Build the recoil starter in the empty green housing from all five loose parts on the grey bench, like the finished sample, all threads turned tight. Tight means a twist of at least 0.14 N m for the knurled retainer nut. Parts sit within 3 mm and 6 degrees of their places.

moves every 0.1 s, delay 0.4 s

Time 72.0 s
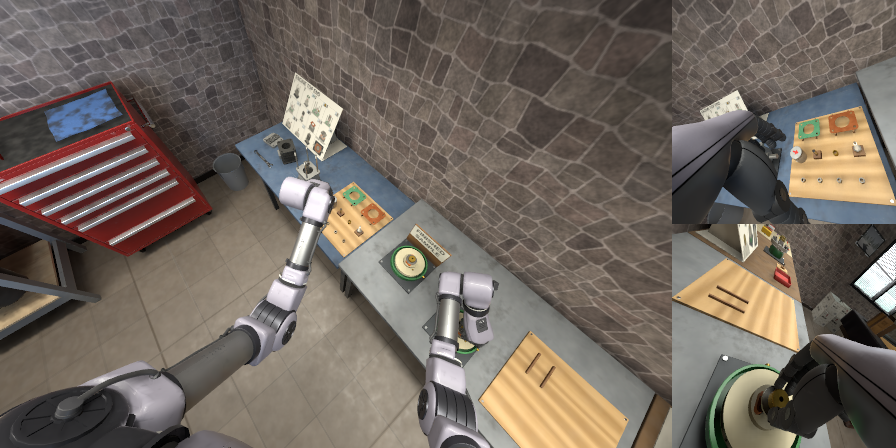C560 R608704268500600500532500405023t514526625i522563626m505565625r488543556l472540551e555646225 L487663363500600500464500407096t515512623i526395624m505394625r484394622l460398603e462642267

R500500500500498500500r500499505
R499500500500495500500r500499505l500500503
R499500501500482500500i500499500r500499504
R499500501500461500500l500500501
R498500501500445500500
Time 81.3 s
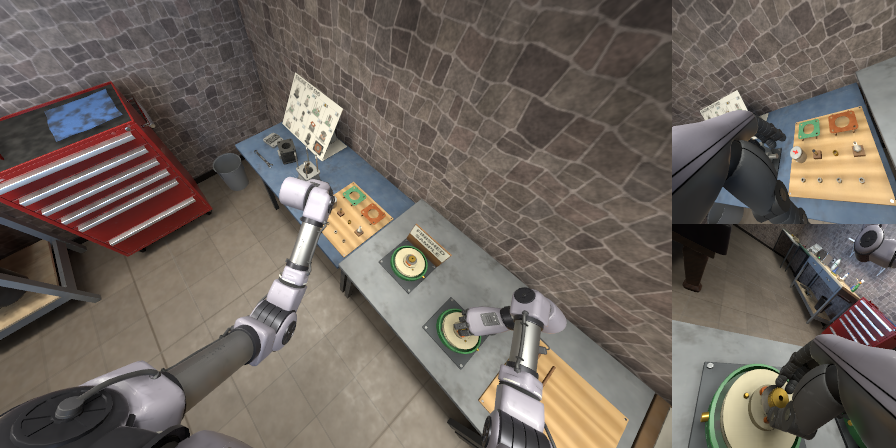C560 R608704268500600500400500493024t515527624i522566625m505566625r489540566l473538559e582640214 L487663363500600500464500407096t515512623i526395624m505394625r484394622l460398603e462642267

R499500501500504500500t504527489i499487496m500488495r500500497
R499500501500524499500t504528489i499486496m500487495r500500497l500500498
R499500500500547499500l500500498
R499500500501560500500t503526490m500488496r500500497l500500498
R499500500501563500500t503524491i499487496m500489496r500501497l500501498
R498501501501562500500t503521492i499489496m500491496l500501498
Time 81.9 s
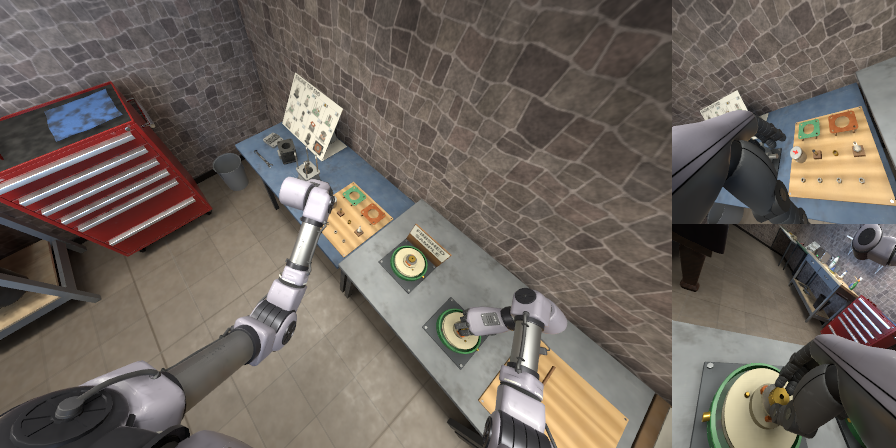C560 R608704268500600499400500498018t515531623i522564625m505564624r489540562l473538556e583640213 L487663363500600500464500407096t515512623i526395624m505394625r484394622l460398603e462642267

R498501501501562499500t502519494i499490497m500492497r500501498l500501498
R499501501502563499500t502518494i499492497m500493497r500501498l500501498
R499501501502562499500i499492498
R499500502501562499500t502518494m500494498r500501499l500501499
R499500502500564498500t502519494m500493498l500501499
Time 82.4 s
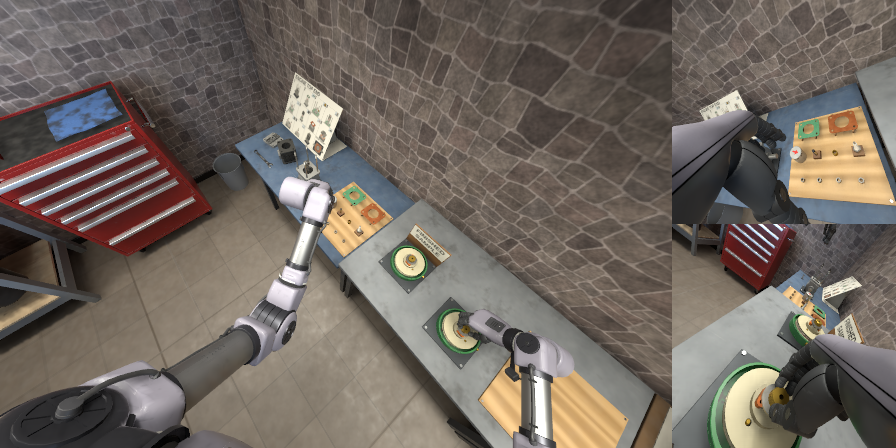C560 R607704268500600498449502586018t515530624i522564625m505563624r488541558l473539553e583643184 L487663363500600500464500407096t515512623i526395624m505394625r484394622l460398603e462642267

R500501502500564498500t503520493i499491497m500492497
R500501502500563498500
R500500502499562498500t503520494
R500500502499563498500
R501501502499562498500
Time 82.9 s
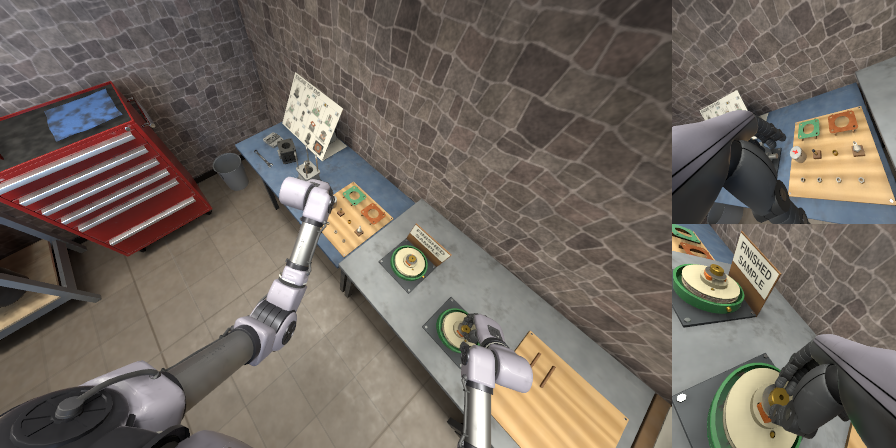C560 R607704268498600499555501584019t514530624i522564625m505564625r488543556l472540551e559651175 L487663363500600500464500407096t515512623i526395624m505394625r484394622l460398603e462642267

R501500501499564499500
R501500501499563499500
R501500501498562499500
R501500501498564500500
R501500500498560500500
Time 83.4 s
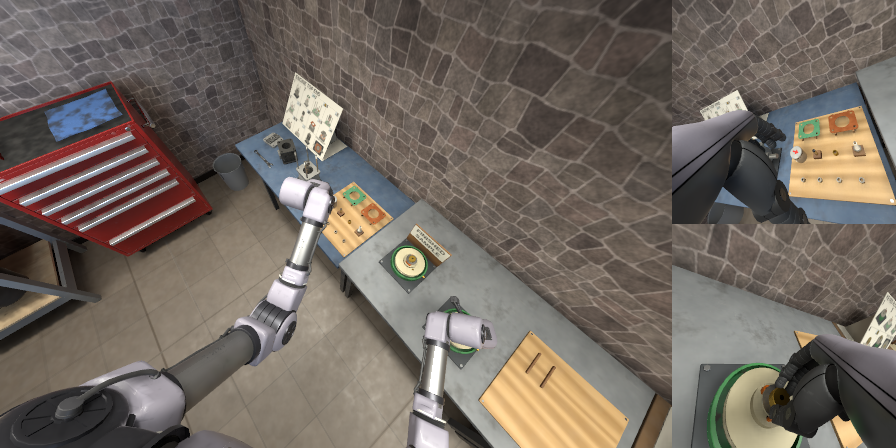C560 R607704268499600501599501488019t514530624i522563624m505563624r488543556l472540551e542654197 L487663363500600500464500407096t515512623i526395624m505394625r484394622l460398603e462642267

R500500500498537500500
R500500500499515500500
Rt505519494
hold
R500500500499499501500t503514496i499493499m500494498
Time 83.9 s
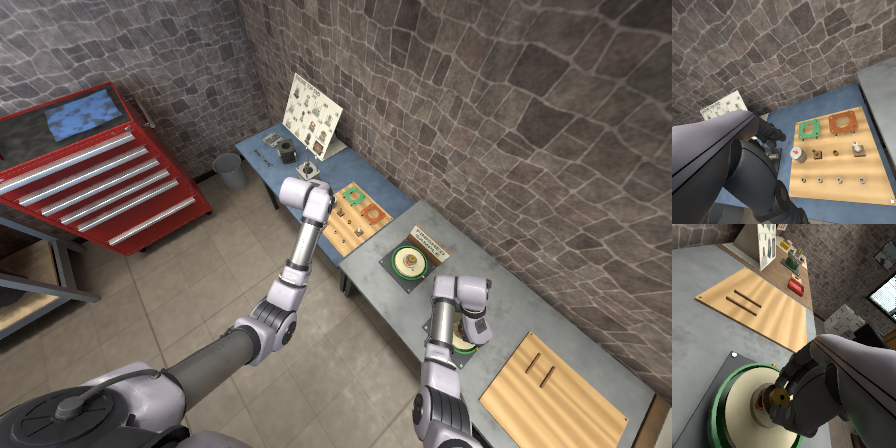C560 R608704268500600500538500408019t514530624i522564625m505564624r488543556l472540551e552647223 L487663363500600500464500407096t515512623i526395624m505394625r484394622l460398603e462642267

R500500500499497501500t500505499i500498500m500498500
R501500500500491500500t499500500i500500499m500501500
R500500500500471500500t499499500i500500499
R500500500500451500500i500501500m500501500
R498501500500441500500t499499499m500501499
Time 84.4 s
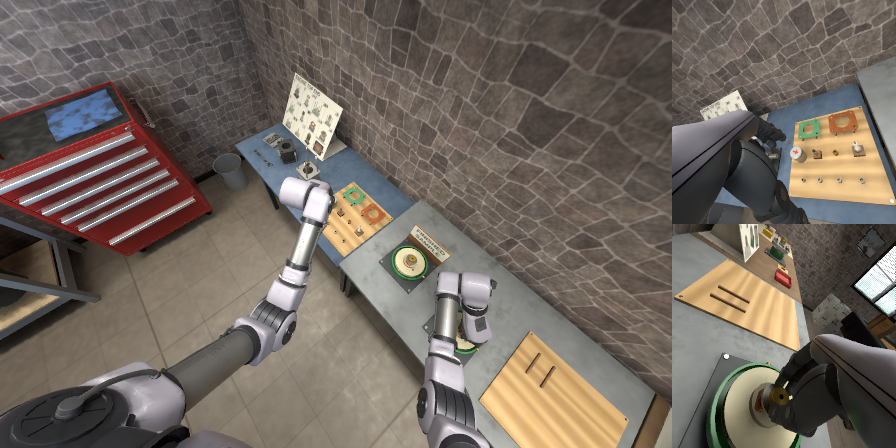C560 R608704268500600500533500406019t515530624i522564625m505564624r488543556l472540551e555646226 L487663363500600500464500407096t515512623i526395624m505394625r484394622l460398603e462642267

R499500500500439500500t499498499i500503500m500502499
R499500499500438500500t499498500i500502500m500502500
R499500499501437500500i500500499
R499500499501437500500t500498500i500499500r500499502l500499502
R500499499501438500500t501499500i500501500r500499505l500499504
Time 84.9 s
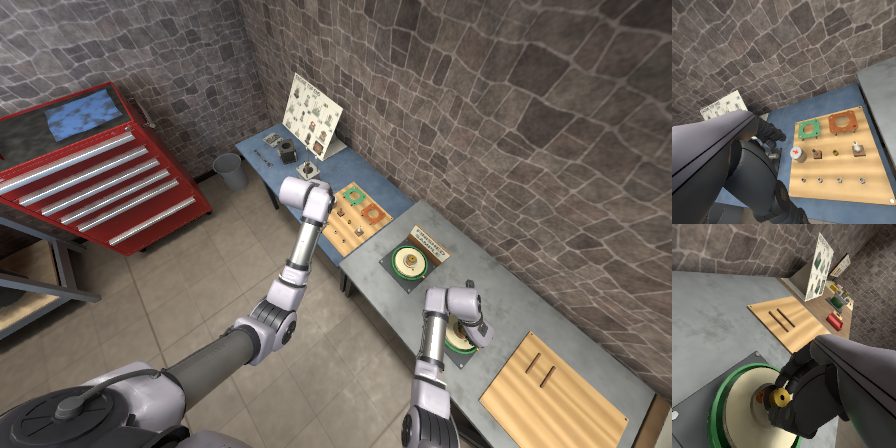C560 R608704269499600499586500449023t514528624i522566625m505566625r488543556l472540551e546651214 L487663363500600500464500407096t515512623i526395624m505394625r484394622l460398603e462642267

R500499500501438501500r500497506l500499504
R500499499501437501500i500502501r500498506l500499505
R500499500502437501500r500499505l500499504
R501499499502438501500m500501500l500499504
R501499500501439502500r500500502
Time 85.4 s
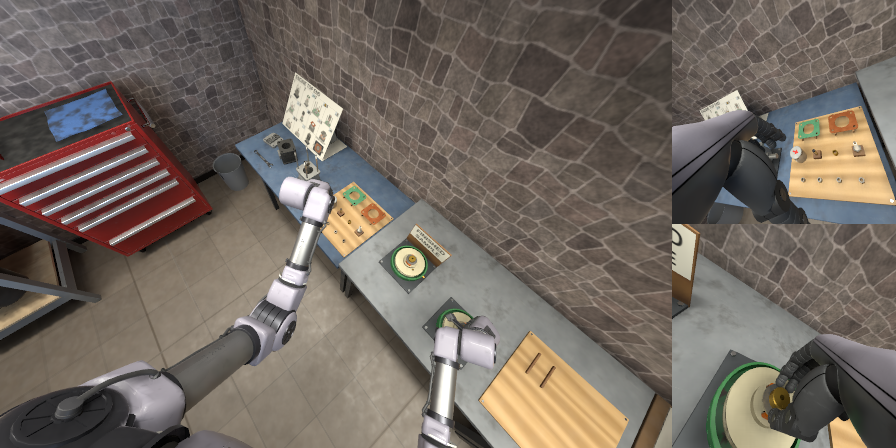C560 R607705268500600498590501544027t514525624i522567625m505568625r488542558l472539553e545654187 L487663363500600500464500407096t515512623i526395624m505394625r484394622l460398603e462642267

R501499499500437502500
R501498500500438502500
R501498500500438502500
R501499501500439503500
R500499501500438503500
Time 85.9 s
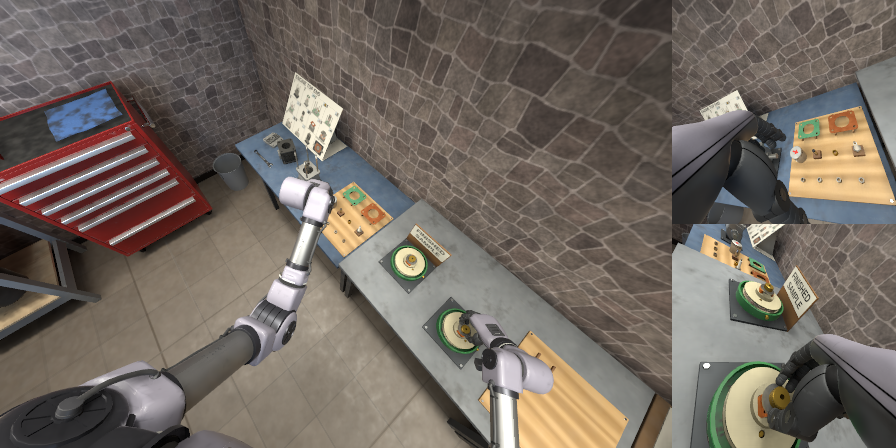C560 R607705268501600499490502600029t515525624i522569626m505569625r489540565l473538559e571647174 L487663363500600500464500407096t515512623i526395624m505394625r484394622l460398603e462642267

R500498501500438502500
R500498500499442501500
R499498501498461501500
R498498501498484501500
hold
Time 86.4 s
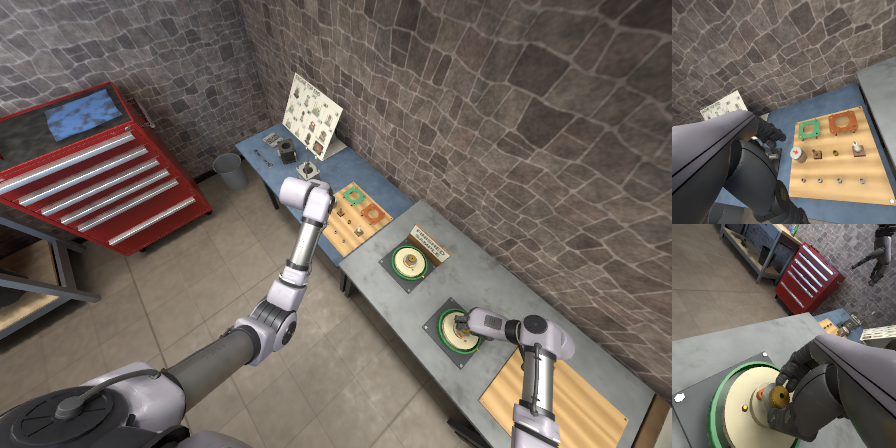C560 R608705268501600500411501546029t515525624i522569626m505569625r489540566l473538559e585642195 L487663363500600500464500407096t515512623i526395624m505394625r484394622l460398603e462642267

R500500499
Ri500497500m500499501
Rt500504501i499494500m500496501
hold
Rt500504501m500495500
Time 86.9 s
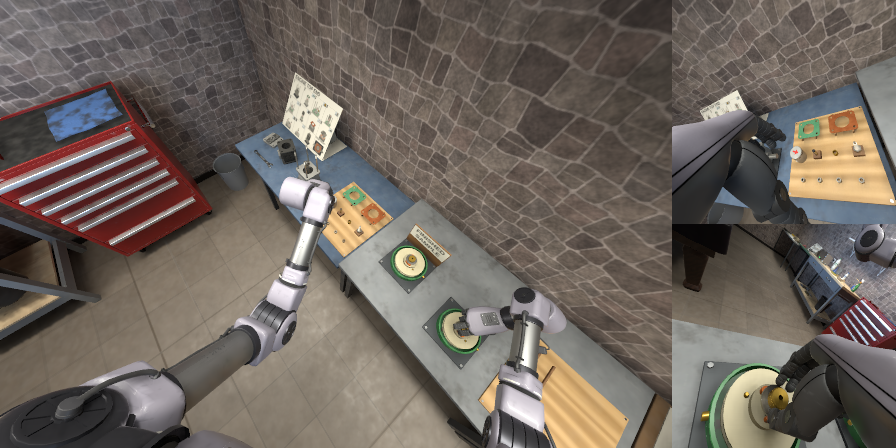C560 R608704268500600500400500493029t515525624i522569626m505569625r489540566l473538559e582640214 L487663363500600500464500407096t515512623i526395624m505394625r484394622l460398603e462642267

R500501500t501504499i500497499m500498499
Rt501509497i500494498m500496498r500501498l500500498
R500500500500504500500t501507497i500495498m500498498r500500497
R500500500500524500500m500498499l500500497
R500500500500547499500t501510498i500494499m500497499r500500497
R500500499501559499500t502515496i499491498m500495499r500500497l500500498
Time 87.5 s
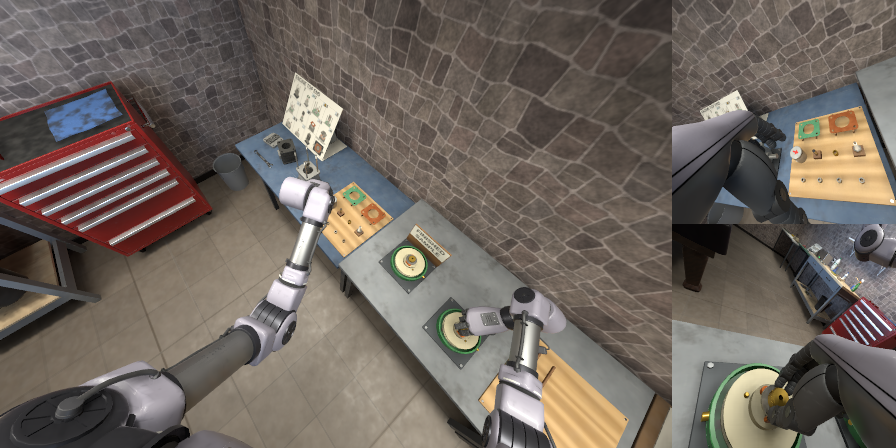C560 R608704268500600499400500493021t515528625i522564626m505564626r489540566l473538559e582640214 L487663363500600500464500407096t515512623i526395624m505394625r484394622l460398603e462642267

R499500500501563500500t503520494i499488497m500492497l500500498
R499500500501564500500t503521493i499487496m500491497r500500497l500500498
R499500501501562500500t503519494i499488496m500492497l500501498
R499500501502563499500t503517495i499490497m500494498r500501497l500501498
R499500501502563499500t503515495i499492497m500495498l500501498
